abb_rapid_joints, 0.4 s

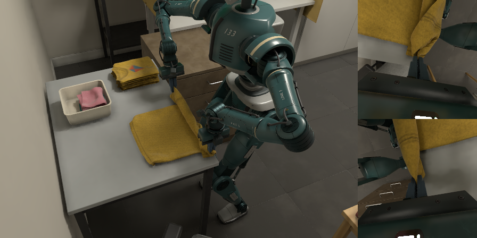R joints 56 65 -90 140 61 -72 -14, 250 -181 44, -3 18 -98, 100 1 -2, 3. L joints 82 71 -117 139 64 -66 -18, 254 234 45, -2 -10 -100, -100 0 2, 3. Torso joints 391. Base. Camera 694 967 988, -28 -68 -68, -92 38 0
T_ROB_R: MoveAbsJ [55.9,65.4,-89.8,139.8,61.0,-71.7,-14.2], vmax, fine, tool0;
T_ROB_R: g_MoveTo 3.3;
T_ROB_L: MoveAbsJ [81.9,71.3,-116.7,139.3,64.1,-65.7,-17.7], vmax, fine, tool0;
T_ROB_L: g_MoveTo 2.8;
Set_torso [391.5];
Set_base [0.0,0.0,0.0];

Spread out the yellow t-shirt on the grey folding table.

T_ROB_R: MoveAbsJ [54.5,64.6,-90.8,139.2,57.6,-71.3,-13.2], vmax, fine, tool0;
T_ROB_R: g_MoveTo 5.2;
T_ROB_L: MoveAbsJ [80.0,70.9,-117.4,139.0,60.1,-64.4,-16.2], vmax, fine, tool0;
T_ROB_L: g_MoveTo 0.0;
